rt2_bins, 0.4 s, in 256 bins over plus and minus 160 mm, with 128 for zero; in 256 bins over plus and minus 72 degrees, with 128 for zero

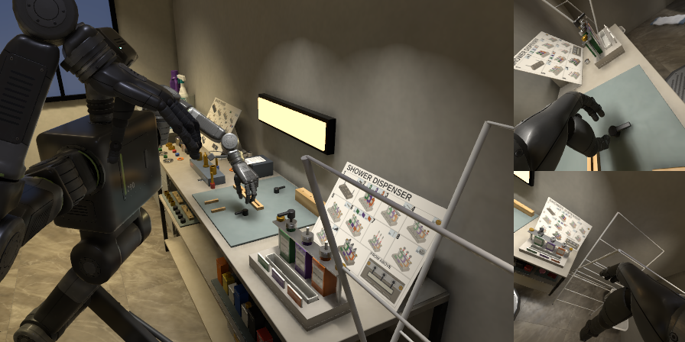R 319 -342 549, 0 0 -100, 89 45 0, 96, tips 15 -12 123, 21 106 124, 4 106 125, -13 107 122, -28 104 102. L 242 454 83, 0 0 -100, -78 62 0, 34, tips 14 -22 124, 23 -71 125, 6 -71 125, -10 -40 66, -21 -39 60. Base. Camera 596 -845 736, -21 90 -37, 98 22 -2

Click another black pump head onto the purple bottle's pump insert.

0 128 128 128 128 128 128 0 128 128 128 128 128 128 128 128 128 128 128 128 128 128 128 127 130 112 128 128 128 163 128 128 128 128 128 128 128 128 128 128 128 128 128 128 128 128 128 128
